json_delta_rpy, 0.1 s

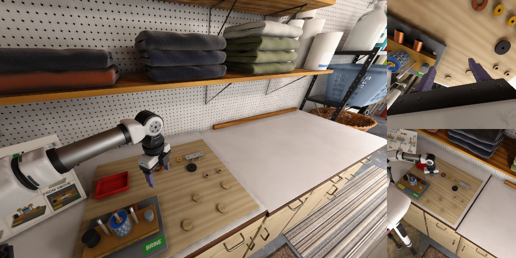R 612 -46 153, -1 0 -100, 66 -75 0, 78. Base. Camera 254 -35 556, 79 -33 -51, -39 -92 0

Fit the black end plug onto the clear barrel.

{"arm": {"position": {"x": 11.5, "y": -19.9, "z": -12.2}, "rotation": {"roll": -0.1, "pitch": -0.1, "yaw": -0.7}}}
